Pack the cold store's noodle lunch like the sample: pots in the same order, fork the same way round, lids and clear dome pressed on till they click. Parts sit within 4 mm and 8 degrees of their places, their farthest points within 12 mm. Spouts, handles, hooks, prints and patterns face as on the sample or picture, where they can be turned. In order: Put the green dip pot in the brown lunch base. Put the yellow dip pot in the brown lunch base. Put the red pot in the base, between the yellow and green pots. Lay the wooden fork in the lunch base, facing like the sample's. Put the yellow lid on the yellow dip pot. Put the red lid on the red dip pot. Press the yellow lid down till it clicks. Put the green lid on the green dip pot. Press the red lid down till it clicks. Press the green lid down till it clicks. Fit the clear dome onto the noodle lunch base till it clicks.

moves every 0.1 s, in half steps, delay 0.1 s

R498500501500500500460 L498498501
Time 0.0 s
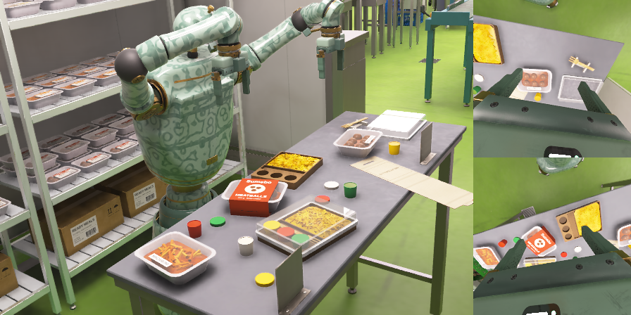C523 R489616633500600500565500576110e422580612 L573624710500600500564500577110e557586778

R495504494500504500460
R492512481500512500463
R484526459500524500500
R474540436500536500500
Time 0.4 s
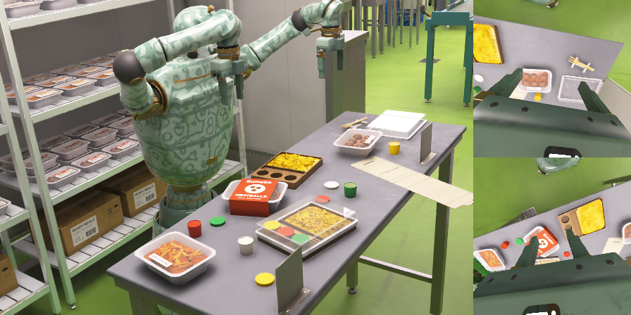C523 R488618630500600500570500571055e421581611 L573623710500600500564500577110e557586778

R467550421500544500500
R466552414500548500500
R466554414500548500500
R466554414499548498500 L500500500
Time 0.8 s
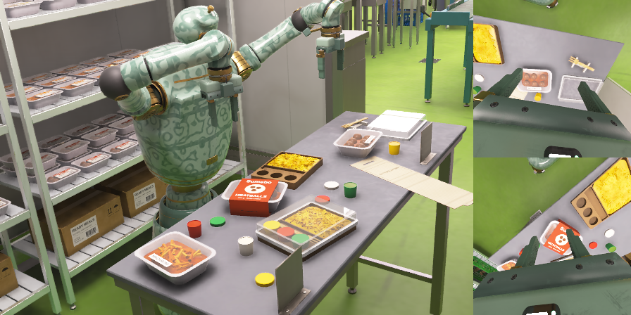C523 R480629612500600501590500543055e412590605 L573623710500600500564500577110e557586778

R466554414497550500500
R466554414498550501500
R466554414500548500500
R466554414500548500500
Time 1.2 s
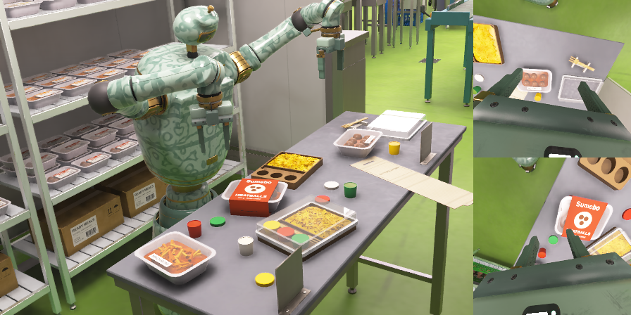C523 R472644590500600501600500502055e402601602 L573624710500600500564500577110e557586778

R466554414500548500500
R468554413499550498500
R468554413497550500500
R468554413498548501500
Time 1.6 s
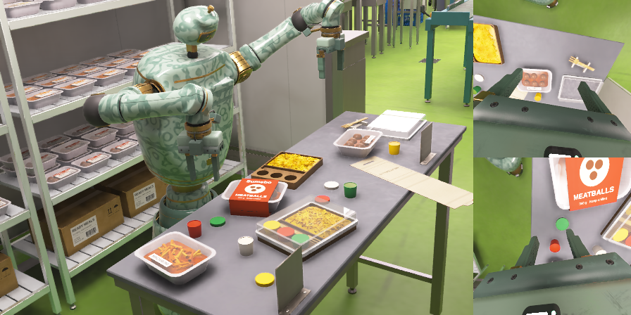C523 R465655573500600501595500469055e399606600 L573624710500600500564500577110e557586778

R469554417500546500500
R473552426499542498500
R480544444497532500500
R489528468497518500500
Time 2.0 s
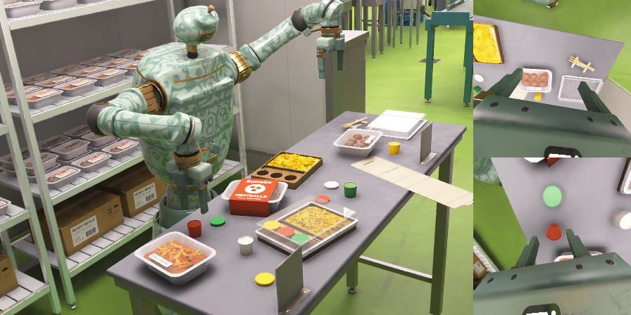C523 R458667556500600501579501439055e400612599 L573624710500600500564500577110e557586778

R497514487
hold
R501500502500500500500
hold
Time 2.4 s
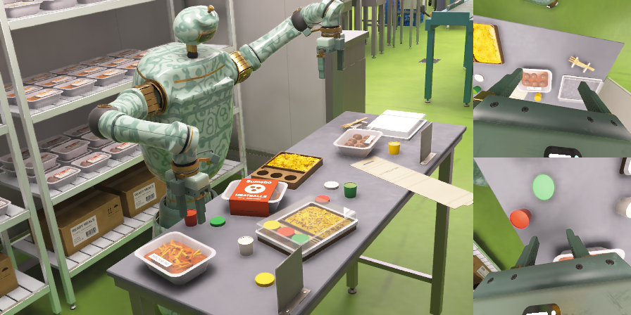C523 R457670553500600500576500435055e401614599 L573624710500600500564500577110e557586778

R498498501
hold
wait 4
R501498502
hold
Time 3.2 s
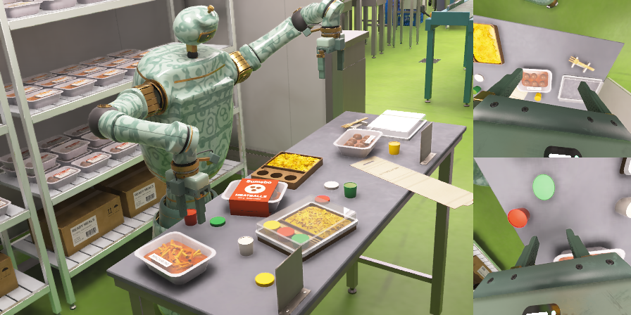C523 R457670553500600500576500435055e401614599 L573624710500600500564500577110e557586778

R498498501
R498498501
hold
R503498503
R512498511500504500500
R527498524500508500500
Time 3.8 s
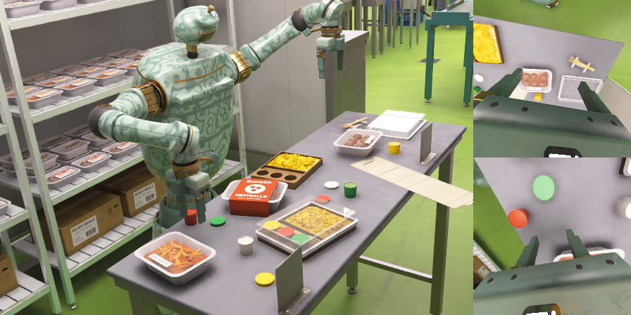C523 R457670553500600500576500435055e401614599 L573624710500600500564500577110e557586778

R550498542500514500500
R569496557500520500500
R577496563500524500500
R581496568500524500500
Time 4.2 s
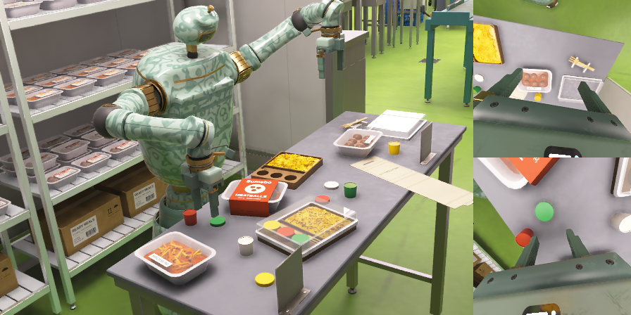C523 R468669561500600500568500427055e406614598 L573624710500600500564500577110e557586778

R581496568500522500500
R581496568500524500500
R581496568502524499500
R580498566500522497500
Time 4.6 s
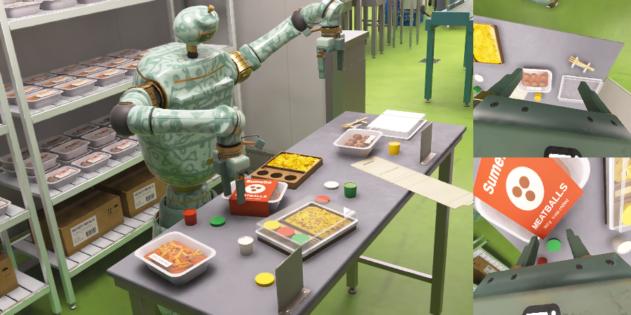C523 R486669576499600500554500416055e418613598 L573624710500600500564500577110e557586778

R580496566499524498500
R581496568500524500500
R583496567502524499500
R583498567502524499500
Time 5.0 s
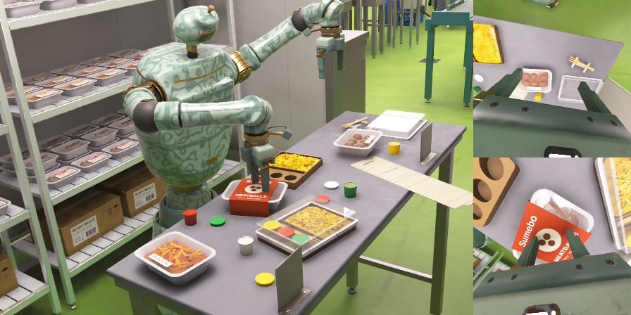C523 R507668593499600499535500406055e438614603 L573624710500600500564500577110e557586778

R581498568500522500500
R580496566500522500500
R583496567499524498500
R581496568499524498500
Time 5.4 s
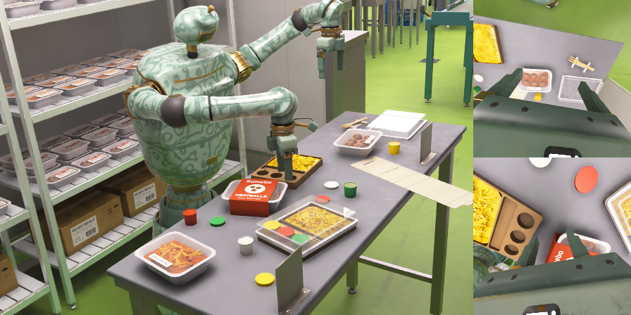C523 R523668606499600500520500402055e452614609 L573624710500600500564499577110e557586778

R577496563500522500500
R569498557500520500500
R551498544499514498500
R531498526500508497500
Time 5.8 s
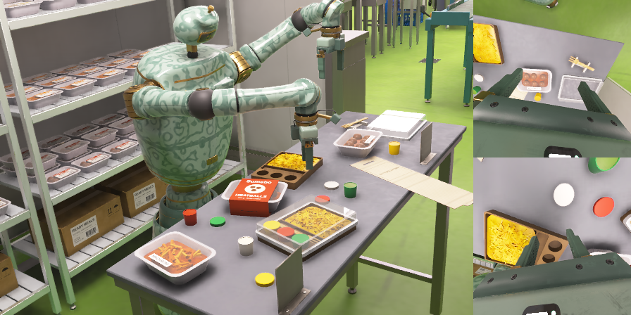C523 R541667620499600500503500400055e469614624 L573624710500600500564500577110e557586778

R513498510500504497500
hold
hold
hold
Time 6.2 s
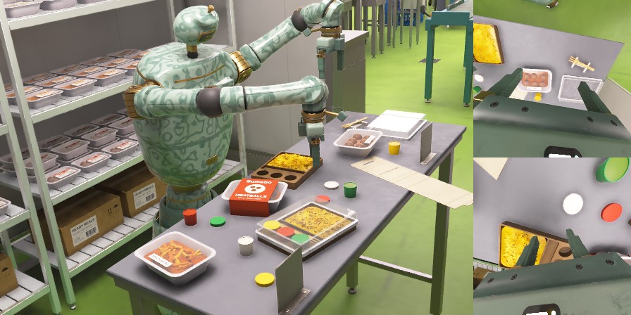C523 R545667623500600500498500400055e473615628 L573624710500600500564500577110e557586778

hold
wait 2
B502499500
B505499500
B508498500
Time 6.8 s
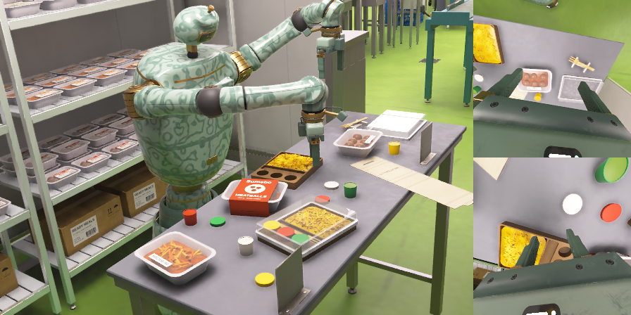C523 R546667623500600499499499400055e474615627 L574623709500600500564500577110e558586777

B510497500
B512497500
B513496500
B515496500
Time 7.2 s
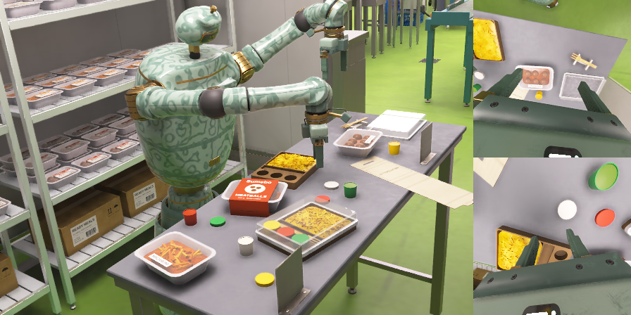C523 R548667619500600499499499400055e476615624 L576624706500600500564500577110e560586774

B517495500
B518495499
B519495499
B520495500
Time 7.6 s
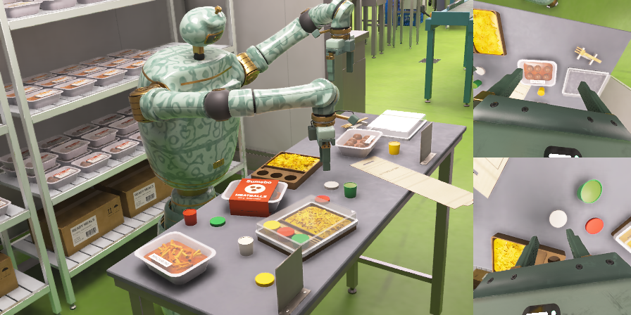C523 R552667613500600499499499400055e480615618 L580624699500600500564500577110e564586768

B520494500
B520494500
B520495500
B519495500
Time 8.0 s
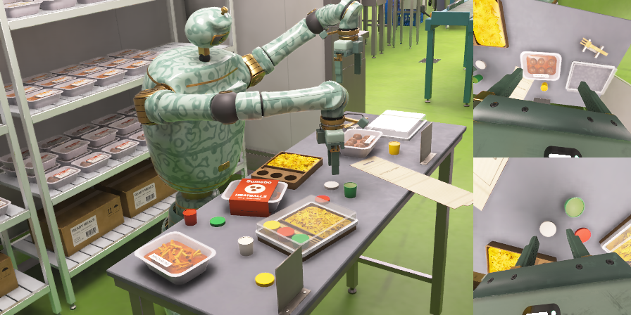C523 R557667605500600499498499400055e485615610 L585624692500600500564500576110e569586760

B518495500
B517495500
B515495499
B514496499
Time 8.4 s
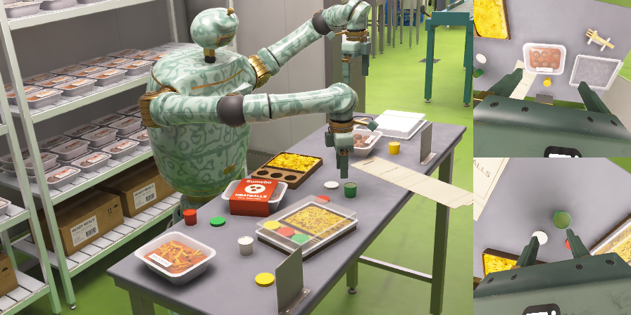C523 R562667598500600499498499400055e490615603 L590624685500600500564500576110e574586753

B512497500
B510497500
B508498500
B506499500
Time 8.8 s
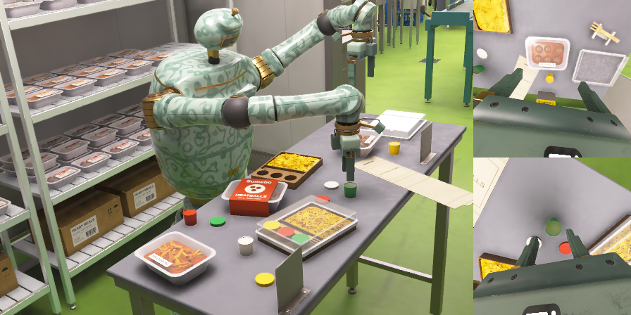C523 R565667593500600499498499400055e493615598 L593624680500600500565500576110e577586748

hold
hold
hold
hold
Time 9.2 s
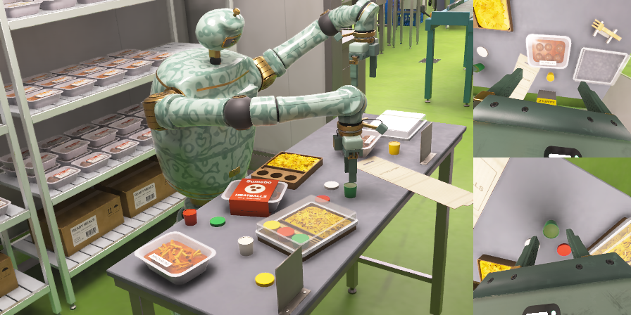C523 R566667592500600499498499400055e494615597 L594624678500600500565500576110e578586747

hold
hold
hold
hold
hold
